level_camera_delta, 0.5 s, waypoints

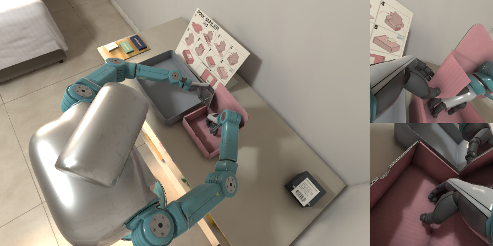R 228 943 447, 8 97 -22, -34 24 91, 46, tips 15 15 125, 21 76 125, 4 77 125. L 208 836 549, 51 31 -80, -84 0 -54, 29, tips 14 -24 124, 21 -68 126, 4 -69 126. Base. Camera 1767, 8 89 45, 100 -9 0

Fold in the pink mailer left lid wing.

R502509498498500499508t500500500i498513501m500505501 L519501476500500500492t501502501i500507500m500511500 B500500500
